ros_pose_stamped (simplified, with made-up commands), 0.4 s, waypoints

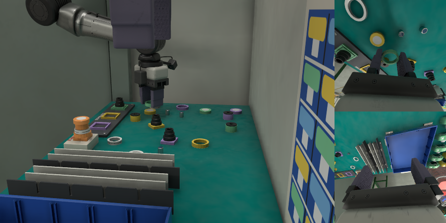R 385 -229 280, 0 0 -100, 0 -100 0, 94. L 271 338 50, 0 0 -100, 76 -65 0, 39. Base. Camera 467 -595 302, -15 95 -29, 99 16 -1
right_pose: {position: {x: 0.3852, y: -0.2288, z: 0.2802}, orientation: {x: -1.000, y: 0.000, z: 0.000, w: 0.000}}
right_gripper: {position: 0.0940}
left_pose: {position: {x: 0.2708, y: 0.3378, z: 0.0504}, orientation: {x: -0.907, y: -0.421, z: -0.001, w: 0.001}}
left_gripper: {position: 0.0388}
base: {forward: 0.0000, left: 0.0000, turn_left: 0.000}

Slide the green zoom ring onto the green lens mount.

right_pose: {position: {x: 0.3851, y: -0.2287, z: 0.2803}, orientation: {x: -1.000, y: 0.000, z: 0.000, w: 0.000}}
left_pose: {position: {x: 0.1831, y: 0.3781, z: 0.0653}, orientation: {x: -0.907, y: -0.421, z: 0.000, w: 0.001}}
left_gripper: {position: 0.0302}
base: {forward: -0.0001, left: 0.0000, turn_left: 0.000}
